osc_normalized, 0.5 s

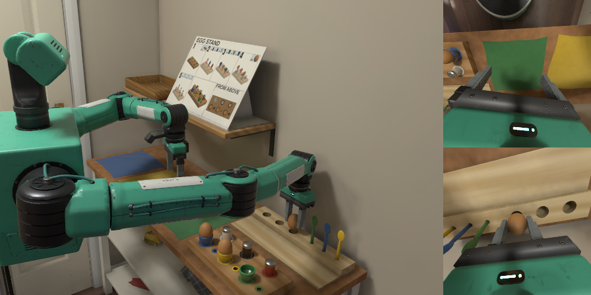R 789 -60 68, -1 0 -100, -22 98 0, 42. L 460 200 178, 0 0 -100, 0 100 0, 110. Base. Camera 116 -977 741, 38 86 -35, 92 -39 3

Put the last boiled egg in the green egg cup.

[-0.229, -0.107, 0.242, 0.000, 0.000, 0.000, 0.29, 0.000, 0.000, 0.000, 0.000, 0.000, 0.000, -1.00, 0.000, 0.000, 0.000]
